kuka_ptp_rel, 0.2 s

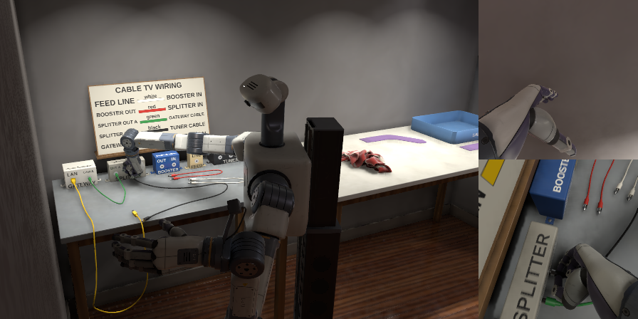R joints 72 48 -59 35 -126 83 -15, 650 -643 32, 64 -22 -74, -77 -19 -61, 0, tips 16 35 106, 19 57 108, 7 45 63, -10 43 56, -22 42 51. L joints 19 36 71 124 78 -90 69, 369 503 385, 75 -66 1, -66 -75 -9, 96, tips 15 12 123, 21 -106 124, 4 -106 125, -13 -107 122, -28 -104 102. Torso joints 588. Base. Camera 201 1312 849, -4 -93 -36, -100 4 0

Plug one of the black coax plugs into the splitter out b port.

R: PTP_REL {A1 0.76, A2 -0.98, A3 -0.12, A4 -2.73, A5 -0.16, A6 -0.80, A7 -1.44}
R: GRIP(0.0)
L: PTP_REL {A1 0.01, A2 0.01, A3 -0.08, A4 0.08, A5 -0.05, A6 0.03, A7 0.07}
